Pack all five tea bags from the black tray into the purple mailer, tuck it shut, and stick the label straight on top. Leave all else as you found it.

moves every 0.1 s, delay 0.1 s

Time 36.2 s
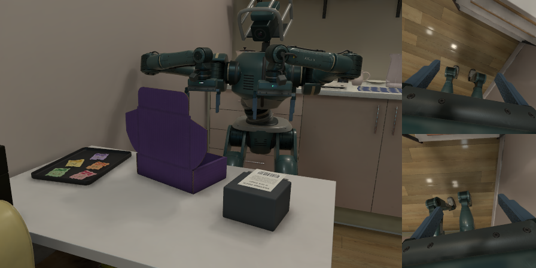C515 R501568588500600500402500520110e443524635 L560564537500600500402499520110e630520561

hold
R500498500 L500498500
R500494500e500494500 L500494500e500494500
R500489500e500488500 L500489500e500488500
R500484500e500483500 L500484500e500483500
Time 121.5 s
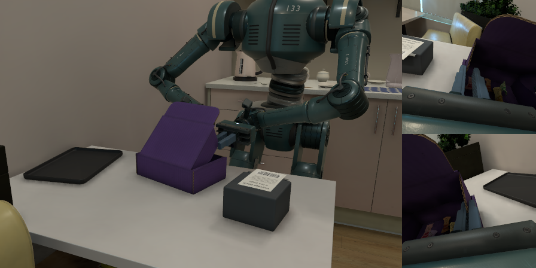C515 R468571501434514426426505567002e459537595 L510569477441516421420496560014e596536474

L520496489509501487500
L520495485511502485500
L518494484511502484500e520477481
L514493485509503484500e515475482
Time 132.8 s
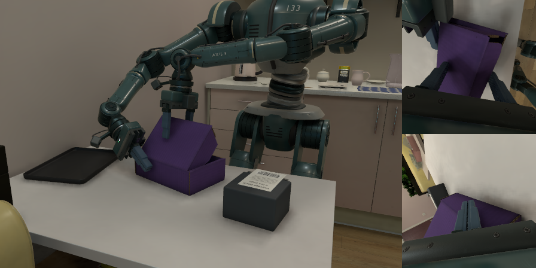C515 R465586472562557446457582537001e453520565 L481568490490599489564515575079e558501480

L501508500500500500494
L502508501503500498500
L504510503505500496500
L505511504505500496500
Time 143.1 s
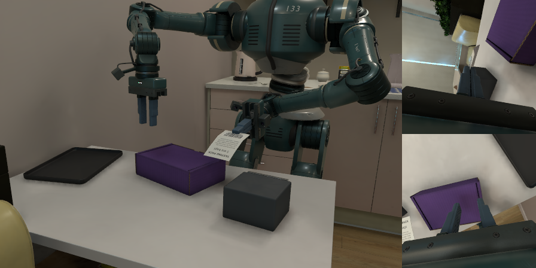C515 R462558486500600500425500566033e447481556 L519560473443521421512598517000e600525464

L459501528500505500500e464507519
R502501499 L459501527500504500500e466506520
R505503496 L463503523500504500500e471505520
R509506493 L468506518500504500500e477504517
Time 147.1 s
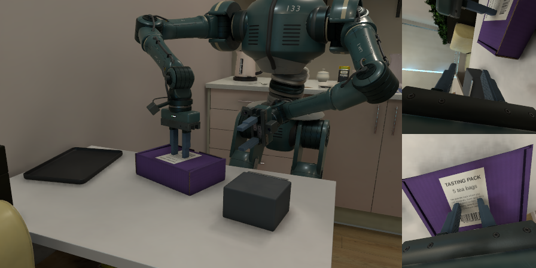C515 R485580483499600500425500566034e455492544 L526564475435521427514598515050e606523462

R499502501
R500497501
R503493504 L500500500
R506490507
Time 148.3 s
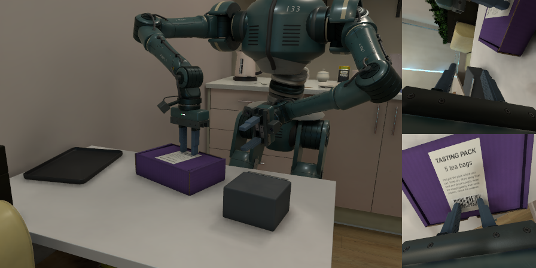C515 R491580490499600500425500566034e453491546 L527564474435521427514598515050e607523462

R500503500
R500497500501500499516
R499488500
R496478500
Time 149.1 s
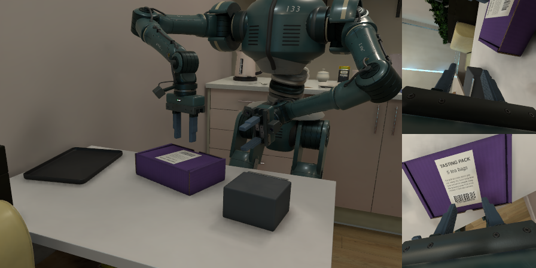C515 R487568491500600500425500566050e450484550 L527564474435521427514598515050e607523462

R482469502
R487478502
R494489501
R498497500
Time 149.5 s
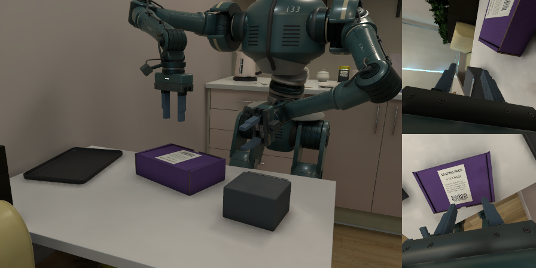C515 R479555492500600500425500566050e448478556 L527564474435521427514598515050e607523462

hold
hold
hold
hold
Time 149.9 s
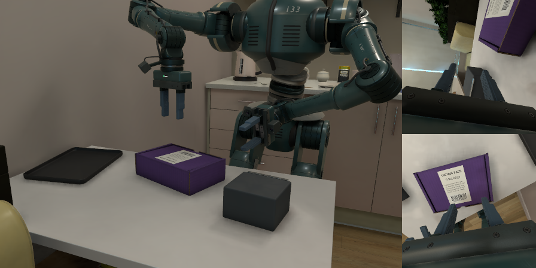C515 R479554492500600500425500566050e448477557 L527564474435521427514598515050e607523462

hold
hold
hold
hold
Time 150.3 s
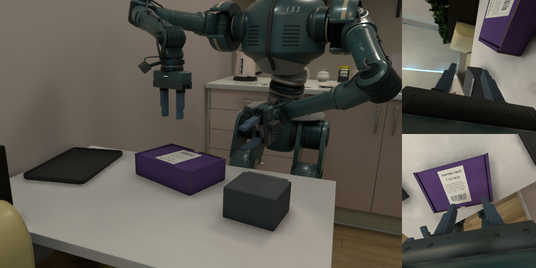C515 R479554492500600500425500566050e448477557 L527564474435521427514598515050e607523462

done
